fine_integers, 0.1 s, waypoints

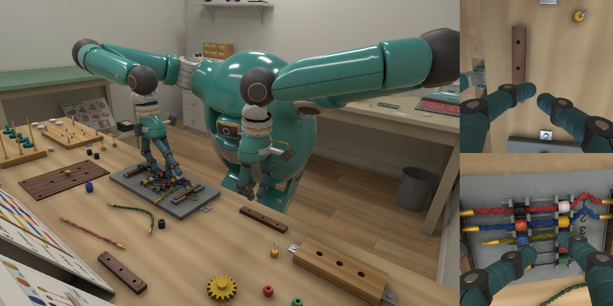R 404 -54 60, 0 13 -99, 1 99 13, 57, tips 0 -8 145, 12 30 155, -12 103 128. L 381 243 93, -7 0 -100, 100 0 -7, 48, tips 0 9 145, 12 -9 146, -12 -103 128. Base. Camera 851 517 434, -73 -54 -42, -60 80 4
40445,-5379,5988,194,31333,2110,5743,0,-796,14473,1151,2972,15534,-1152,10341,12796,38115,24318,9331,-21916,-21856,785,4810,0,925,14520,1152,-850,14627,-1151,-10341,12795,0,0,0

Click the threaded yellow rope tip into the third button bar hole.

39954,-6808,5983,8873,29762,1844,4996,0,-812,14460,1151,1264,14941,-1152,10310,12850,38135,24295,9318,-21916,-21855,785,4840,0,913,14521,1151,-839,14630,-1151,-10346,12788,-32,-29,-1
